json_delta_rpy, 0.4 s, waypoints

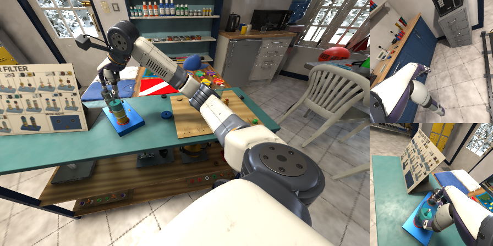R 638 -138 192, -5 27 -96, 99 17 0, 35, tips 15 12 124, 15 80 125, 6 45 63, -10 43 56, -22 42 51. L 100 731 205, 0 0 -100, 12 -99 0, 96, tips 15 12 123, 21 -106 124, 4 -106 125, -13 -107 122, -28 -104 102. Base. Head -43 44. Camera 110 -56 446, 53 -49 -69, -68 -73 0

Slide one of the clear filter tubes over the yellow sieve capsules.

{"right": {"position": {"x": -0.5, "y": 0.3, "z": -39.1}, "grip": 0.20, "thumb": {"thumb_x": 0.0, "thumb_y": 15.0, "thumb_z": -2.0}, "index": {"index_x": 2.1, "index_y": -14.7, "index_z": -2.0}, "middle": {"middle_x": 0.0, "middle_y": 0.0, "middle_z": -0.1}, "ring": {"ring_x": -0.1, "ring_y": 0.3, "ring_z": -0.2}, "little": {"little_x": 0.7, "little_y": -0.9, "little_z": 0.8}}, "left": {"position": {"x": -0.1, "y": 0.0, "z": -0.1}}}
